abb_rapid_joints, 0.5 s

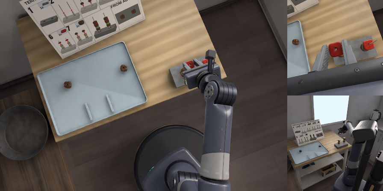R joints 47 5 84 19 57 -32, 416 -298 1040, 57 -22 -79, -36 -93 0, 29. Torso joints 320. Base. Camera 360 -41 1869, 10 -7 -99, -66 -75 -1
MoveAbsJ [47.5,4.7,84.4,18.8,57.3,-31.6], vmax, fine, tool0;
g_MoveTo 29.1;
Set_torso [320.5];
Set_base [0.0,0.0,0.0];

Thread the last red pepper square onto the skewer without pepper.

MoveAbsJ [47.4,5.7,89.9,20.3,51.2,-34.2], vmax, fine, tool0;
g_MoveTo 25.3;
Set_base [0.0,0.1,0.0];
